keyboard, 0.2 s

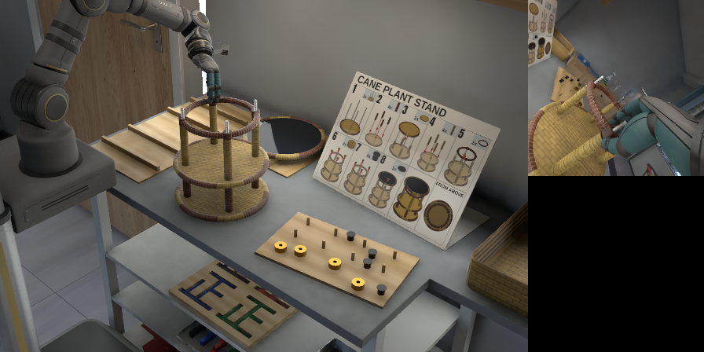R -122 772 1578, 5 90 -43, 29 -42 -86, 18, tips 12 22 105, 18 54 106, 3 52 106. Base. Camera 1005, 0 53 84, 100 -1 0

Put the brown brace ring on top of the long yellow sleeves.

> r26 z3 thumb 0 -2 0 index 0 2 0 middle 0 2 0
